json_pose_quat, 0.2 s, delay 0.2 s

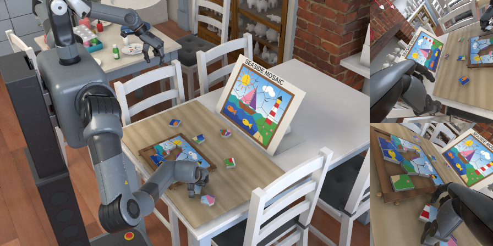R 364 -208 750, 1 2 -100, 77 64 2, 29, tips 17 15 108, 27 77 109, 6 44 75, -13 40 66. L 475 352 1018, -1 0 -100, -71 70 0, 30, tips 16 -15 124, 26 -78 125, 6 -44 75, -13 -40 66. Base. Camera -150 -1223 1903, 35 73 -59, 88 -47 -6
{"right": {"position": [0.364, -0.208, 0.750], "rotation": [0.003, 0.422, 0.906, 0.011], "gripper": 0.029, "thumb": [0.017, 0.015, 0.108], "index": [0.027, 0.077, 0.109], "middle": [0.006, 0.044, 0.075], "ring": [-0.013, 0.040, 0.066]}, "left": {"position": [0.475, 0.352, 1.018], "rotation": [0.002, 0.385, -0.923, -0.001], "gripper": 0.030, "thumb": [0.016, -0.015, 0.124], "index": [0.026, -0.078, 0.125], "middle": [0.006, -0.044, 0.075], "ring": [-0.013, -0.040, 0.066]}, "base": [0.000, 0.000, 0.000]}

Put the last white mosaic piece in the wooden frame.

{"right": {"position": [0.364, -0.208, 0.749], "gripper": 0.022, "thumb": [0.017, 0.020, 0.108], "index": [0.027, 0.072, 0.109], "middle": [0.006, 0.044, 0.074]}}
